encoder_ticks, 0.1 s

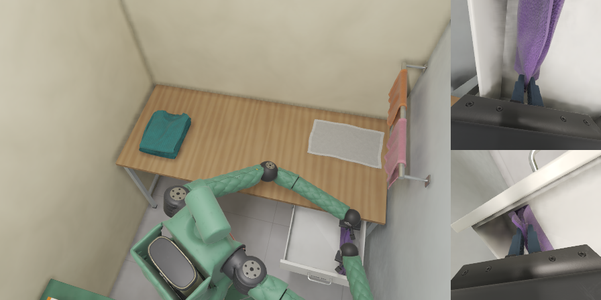R joints 75 81 -103 122 -113 74 -149, 540 -509 765, -2 -13 -99, -27 95 -13, 9. L joints 71 -11 -93 66 65 -78 110, 730 -399 765, 14 -5 -99, -49 87 -12, 9. Torso joints 668. Base. Camera -103 -501 2698, 31 44 -84, 72 -69 -10
2903,2970,872,3434,757,2888,351,9,2861,1918,986,2802,2787,1158,3303,9,668,0,0,2048

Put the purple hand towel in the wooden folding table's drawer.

2885,2951,862,3449,706,2893,391,4,2848,1945,978,2843,2763,1178,3319,5,668,0,0,2048
